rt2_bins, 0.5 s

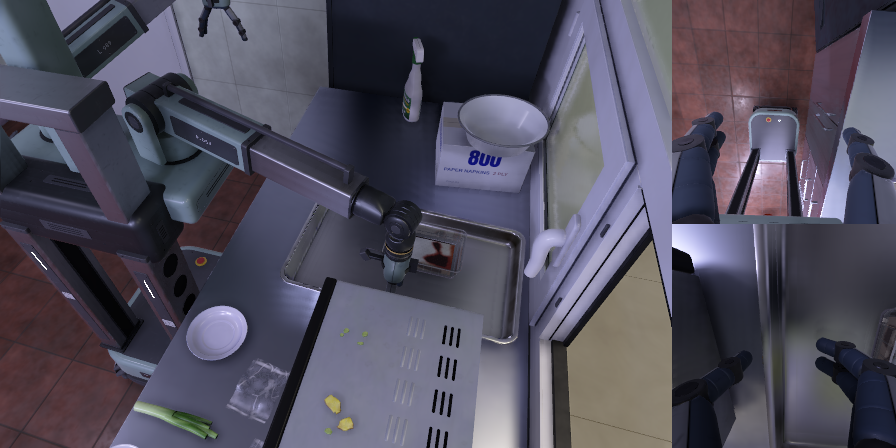R -139 -798 872, -7 1 -100, 100 0 -7, 69, tips 0 -44 144, 12 43 145, -12 43 145. L 552 -75 1100, 0 0 -100, 0 -100 0, 126, tips 0 75 145, 12 -74 147, -12 -74 147. Camera -733 -853 1776, 64 20 -74, 28 -96 -2

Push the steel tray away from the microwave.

0 128 128 125 127 127 128 115 128 128 128 128 128 128 128 128 128 128 128 128 128 128 128 0 128 128 128 128 128 128 128 128 128
